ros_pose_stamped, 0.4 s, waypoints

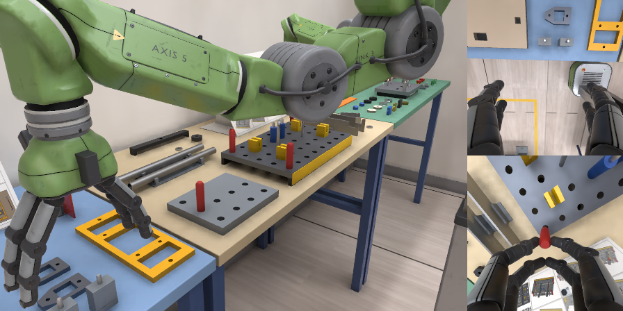R 577 -428 990, 0 0 -100, 50 87 0, 14, tips 19 -15 146, 18 15 146, -18 6 143, -18 -7 143. L 255 585 1053, 0 0 -100, 0 -100 0, 126, tips 18 74 147, 18 -74 147, -18 -74 147, -18 74 147. Base. Camera -111 759 1322, 58 -72 -38, -78 -63 -1
right_pose: {position: {x: 0.5773, y: -0.4279, z: 0.9902}, orientation: {x: -0.259, y: -0.966, z: -0.001, w: 0.002}}
right_gripper: {position: 0.0137}
right_thumb: {thumb_x: 0.0185, thumb_y: -0.0145, thumb_z: 0.1464}
right_index: {index_x: 0.0184, index_y: 0.0152, index_z: 0.1463}
right_middle: {middle_x: -0.0184, middle_y: 0.0064, middle_z: 0.1431}
right_ring: {ring_x: -0.0184, ring_y: -0.0066, ring_z: 0.1430}
left_pose: {position: {x: 0.2550, y: 0.5849, z: 1.0530}, orientation: {x: -1.000, y: 0.000, z: 0.000, w: 0.000}}
left_gripper: {position: 0.1261}
left_thumb: {thumb_x: 0.0184, thumb_y: 0.0740, thumb_z: 0.1466}
left_index: {index_x: 0.0184, index_y: -0.0741, index_z: 0.1465}
left_middle: {middle_x: -0.0184, middle_y: -0.0741, middle_z: 0.1465}
left_ring: {ring_x: -0.0184, ring_y: 0.0741, ring_z: 0.1465}
base: {forward: 0.0000, left: 0.0000, turn_left: 0.000}

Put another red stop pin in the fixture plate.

right_pose: {position: {x: 0.5766, y: -0.4269, z: 0.9884}, orientation: {x: -0.259, y: -0.966, z: 0.000, w: 0.000}}
right_gripper: {position: 0.0000}
right_thumb: {thumb_x: 0.0186, thumb_y: -0.0052, thumb_z: 0.1424}
right_index: {index_x: 0.0204, index_y: 0.0022, index_z: 0.1413}
right_middle: {middle_x: -0.0184, middle_y: 0.0038, middle_z: 0.1412}
right_ring: {ring_x: -0.0184, ring_y: -0.0041, ring_z: 0.1411}
left_pose: {position: {x: 0.2549, y: 0.5849, z: 1.0530}, orientation: {x: -1.000, y: 0.000, z: 0.000, w: 0.000}}
